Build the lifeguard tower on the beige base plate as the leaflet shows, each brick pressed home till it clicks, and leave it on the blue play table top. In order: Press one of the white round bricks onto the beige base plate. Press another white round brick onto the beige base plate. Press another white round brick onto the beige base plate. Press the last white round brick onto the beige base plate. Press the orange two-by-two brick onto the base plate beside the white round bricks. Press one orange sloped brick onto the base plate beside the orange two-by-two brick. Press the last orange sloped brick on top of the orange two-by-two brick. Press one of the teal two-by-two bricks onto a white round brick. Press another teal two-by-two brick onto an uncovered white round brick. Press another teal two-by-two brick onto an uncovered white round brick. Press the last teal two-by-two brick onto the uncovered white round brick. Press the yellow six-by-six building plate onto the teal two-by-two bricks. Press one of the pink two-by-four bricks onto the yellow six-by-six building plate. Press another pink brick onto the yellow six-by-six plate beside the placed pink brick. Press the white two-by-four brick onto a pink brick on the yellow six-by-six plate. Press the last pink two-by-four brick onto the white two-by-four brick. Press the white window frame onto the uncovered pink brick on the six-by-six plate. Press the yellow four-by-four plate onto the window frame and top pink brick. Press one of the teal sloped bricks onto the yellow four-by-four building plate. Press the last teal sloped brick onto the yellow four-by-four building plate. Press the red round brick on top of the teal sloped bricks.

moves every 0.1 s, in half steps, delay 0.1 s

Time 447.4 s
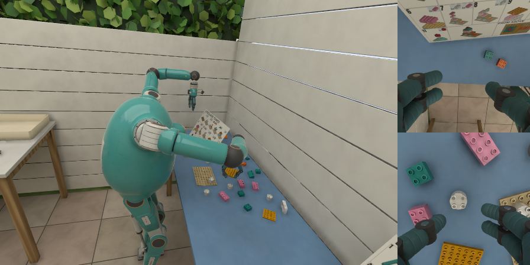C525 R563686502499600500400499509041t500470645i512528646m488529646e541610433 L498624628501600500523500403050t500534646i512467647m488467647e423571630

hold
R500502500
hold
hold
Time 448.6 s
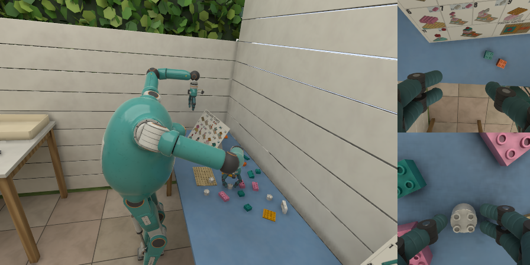C525 R565702501500600500400500509033t500474645i512525646m488525647e539620436 L498624628501600500523499403050t500534646i512467647m488467647e423571630

Rt500504500i500496500m500495500
Rt500504500i500496500m500495500
Rt500504500i500496500
Ri500499500m500497499
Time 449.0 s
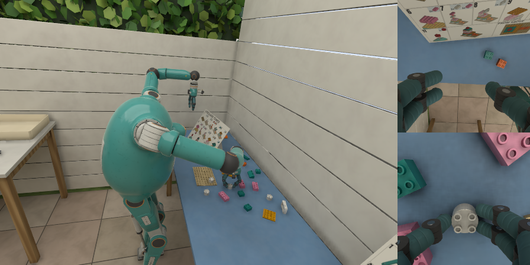C525 R565702501500600500400500509026t500478646i512521646m488521647e539620436 L498624628501600500523499403050t500534646i512467647m488467647e423571630

Rt500508497i500495498m500493497
Rt500514495i500491497m500489496
R500494500t500515494i500490497m500488496
R496466503500498500500t500510497i500495499m500491498
R485434506500494500500t500509497
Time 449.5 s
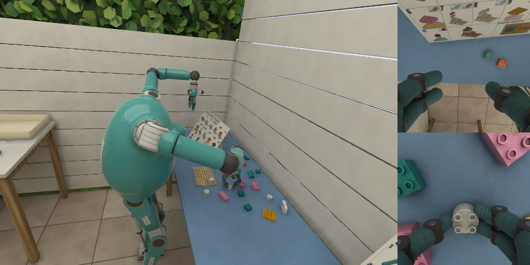C525 R565702501500600500400500509023t500479645i512519646m488520646e539619436 L498624628501600500523499403050t500534646i512467647m488467647e423571630

R453424515500490500500e510454487
R417434525500484500500t500510497i500494498m500490497e507460495
R395450528499482502500t500511496i500493497m500489496e505474503
R385464525499482502500t500513495i500491497m500488496e504486509
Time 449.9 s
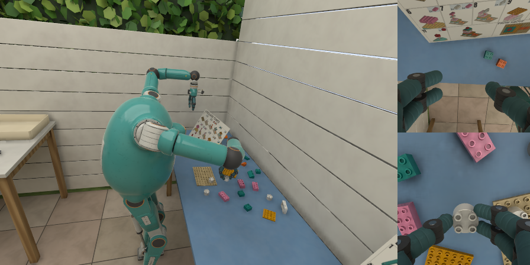C525 R555688505501600500400501502023t500479645i512519646m488521647e541611433 L498624628501600500523499403050t500534646i512467647m488467647e423571630

R379484520499482502500t500514495m500488496e500498516
R382502514499482502500e499508522
R401530509499484502500t500511496i500493498m500489497
R426556502501486503500t500509497i500495499m500491497
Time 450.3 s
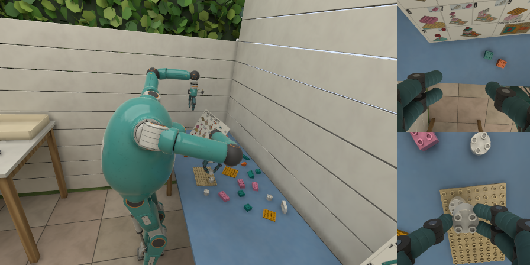C525 R530683509501600500401501489023t500480645i512519646m488520647e541610437 L498624628501600500523499403050t500534646i512467647m488467647e423571630

R461562501502490501500
R488554498
R498534499500498500500
hold
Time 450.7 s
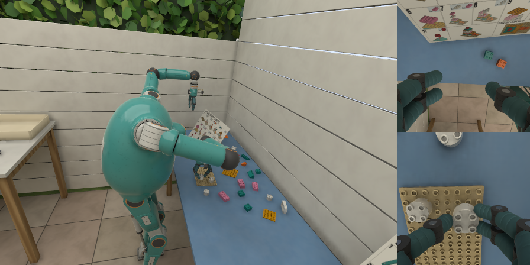C525 R520695509500600500402500481023t500479645i512520646m488521647e539618439 L498624628501600500523499403050t500534646i512467647m488467647e423571630

hold
hold
R504506500501500503500t500511496i500493498m500489497
R506512501500498504500t500512495i500492497m500489496
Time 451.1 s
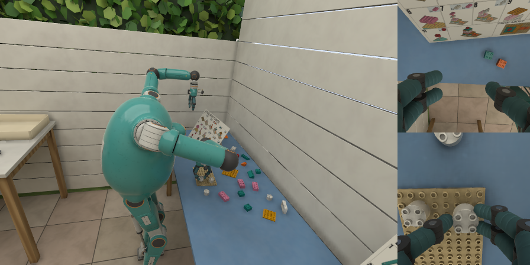C525 R520697509500600500402500481023t500479645i512520646m488521647e539619439 L498624628501600500523499403050t500534646i512467647m488467647e423571630

R504514500
R502510501t500512496
R500508500i500493498
R500508500
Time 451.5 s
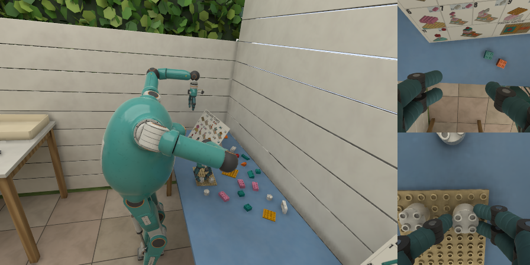C525 R521699509498600500402498480023t500479645i512519646m488520646e539620439 L498624628501600500523499403050t500534646i512467647m488467647e423571630

R500510500
R500514500
R499516497t500514495i500491497m500487496
R499518497t500516494i500490497m500486496
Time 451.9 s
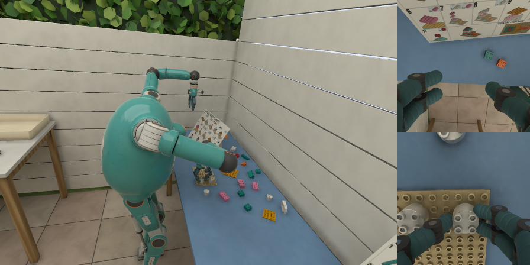C525 R521701509498600500402498480023t500480645i512519646m488520646e538621439 L498624628501600500523499403050t500534646i512467647m488467647e423571630

R499514497t500517493i500488496m500485495
Rm500484495
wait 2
R500506500
R500500500500500500500t500513496i500491498m500488497
R500500500t500504499i500497499m500496499
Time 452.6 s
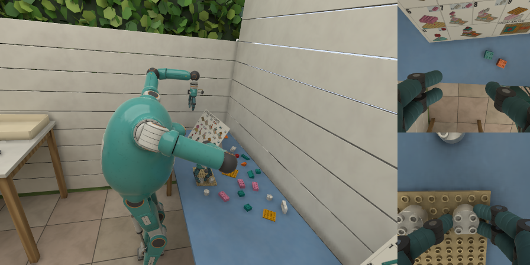C525 R521701509498600500402498480022t500480644i512519645m488520646e538622439 L498624628500600500523499403050t500534646i512467647m488467647e423571630

Rt500499500i500501500m500501500
Rt500498500i500502500m500502500
Rt500497500i500503500m500503500
Rt500496500i500504500m500504500
Rt500494500i500507500m500506500
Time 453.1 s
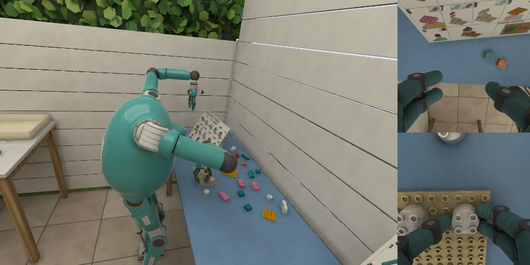C525 R521701509498600501402498480028t500477645i512522646m488523647e538622439 L498624628501600500523499403050t500534646i512467647m488467647e423571630

R500500500
Rt500496501
hold
R500496500
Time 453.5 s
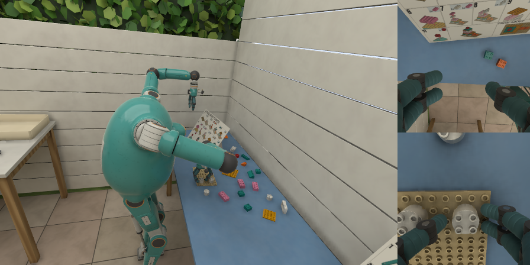C525 R521701509498600501402498480039t500471645i512528646m488528647e538621439 L498624628501600500523499403050t500534646i512467647m488467647e423571630

R500472500i500501501
R502444497
R506428476
R511426451
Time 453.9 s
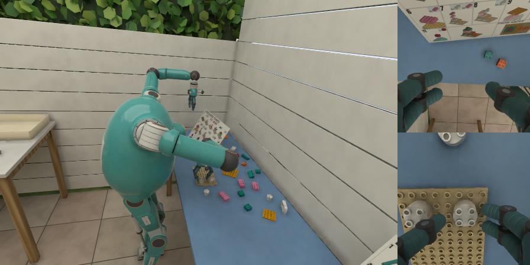C525 R521695509498600501402499480042t500470646i512529647m488529647e539618438 L498624628501600500523499403050t500534646i512467647m488467647e423571630

R517436429498500499500
R521460418498500499500
R522492416
R520522424500500500500
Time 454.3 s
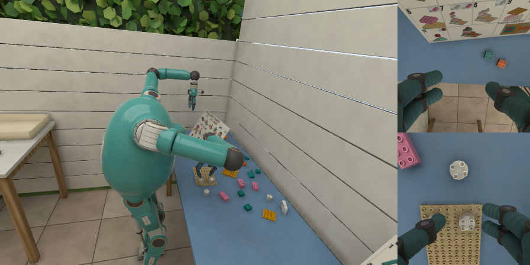C525 R525682495499600500402500480042t500470646i512529647m488529647e540608424 L498624628501600500523499403050t500534646i512467647m488467647e423571630

R511544451
R506552481
R502534497498500499500
R500512500
